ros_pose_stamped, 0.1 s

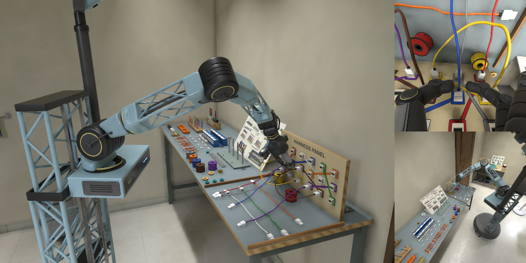R 815 371 124, 37 21 -91, -44 90 3, 21, tips 0 -24 157, 30 125 156, 0 21 160, -30 125 156. Base. Camera 555 -997 719, -12 95 -29, 99 11 -4
pose: {position: {x: 0.8147, y: 0.3711, z: 0.1241}, orientation: {x: -0.219, y: 0.951, z: 0.064, w: 0.208}}
gripper: {position: 0.0214}
thumb: {thumb_x: 0.0000, thumb_y: -0.0239, thumb_z: 0.1573}
index: {index_x: 0.0303, index_y: 0.1253, index_z: 0.1564}
middle: {middle_x: 0.0000, middle_y: 0.0208, middle_z: 0.1601}
ring: {ring_x: -0.0303, ring_y: 0.1254, ring_z: 0.1564}
base: {forward: 0.0000, left: 0.0000, turn_left: 0.000}

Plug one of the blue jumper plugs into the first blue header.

pose: {position: {x: 0.8147, y: 0.3712, z: 0.1242}, orientation: {x: -0.219, y: 0.951, z: 0.064, w: 0.208}}
gripper: {position: 0.0125}
thumb: {thumb_x: 0.0000, thumb_y: -0.0198, thumb_z: 0.1580}
index: {index_x: 0.0303, index_y: 0.1252, index_z: 0.1565}
middle: {middle_x: 0.0000, middle_y: 0.0158, middle_z: 0.1601}
ring: {ring_x: -0.0303, ring_y: 0.1256, ring_z: 0.1561}
base: {forward: 0.0003, left: 0.0000, turn_left: 0.000}
